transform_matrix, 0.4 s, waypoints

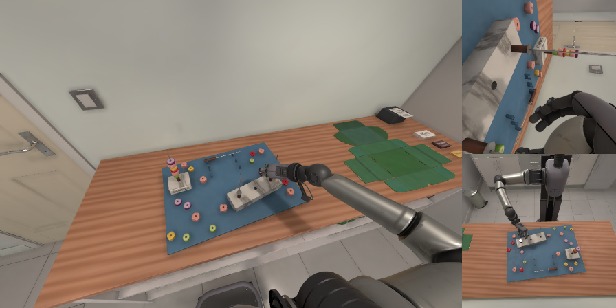R 472 -261 131, 66 -11 -75, 26 96 9, 31, tips 12 17 104, 20 61 105, 5 60 105, -8 34 54. Base. Camera 128 -21 636, 68 -16 -71, -23 -97 0
matrix: -0.707 0.260 0.657 0.472 0.255 0.961 -0.107 -0.261 -0.659 0.092 -0.746 0.131; gripper: 0.031; thumb: 0.012 0.017 0.104; index: 0.020 0.061 0.105; middle: 0.005 0.060 0.105; ring: -0.008 0.034 0.054
base: 0.000 0.000 0.000

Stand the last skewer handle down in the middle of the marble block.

matrix: -0.735 0.484 0.475 0.520 0.524 0.850 -0.056 -0.217 -0.431 0.207 -0.878 0.165; gripper: 0.020; thumb: 0.013 0.027 0.103; index: 0.020 0.056 0.105; middle: 0.005 0.056 0.104; ring: -0.008 0.034 0.053
